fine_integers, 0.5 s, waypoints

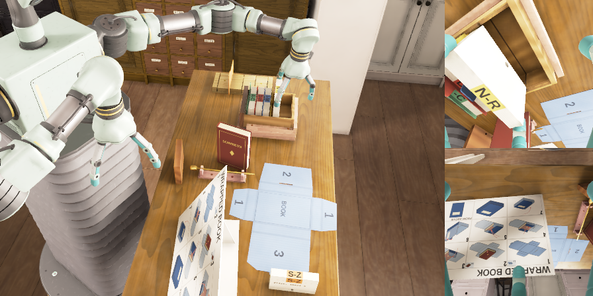R 378 -59 348, 0 0 -100, 0 100 0, 142, tips 0 -82 147, 71 41 147, -71 41 147. L 441 613 147, -9 -5 -99, 87 49 -10, 134, tips 0 74 146, 66 -37 146, -66 -37 146. Base. Camera 985 -456 1098, -43 55 -72, 79 61 0
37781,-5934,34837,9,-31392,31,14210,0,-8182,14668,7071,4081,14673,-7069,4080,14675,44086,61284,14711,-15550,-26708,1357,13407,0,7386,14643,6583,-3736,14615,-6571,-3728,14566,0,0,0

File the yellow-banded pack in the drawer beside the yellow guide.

37762,-5937,34846,4,-31387,26,14210,0,-8180,14669,7068,4079,14675,-7068,4079,14675,43749,61081,10701,-15495,-26643,1348,11909,0,7396,14639,3981,-3336,14915,-4021,-3385,14911,4,-4,-4
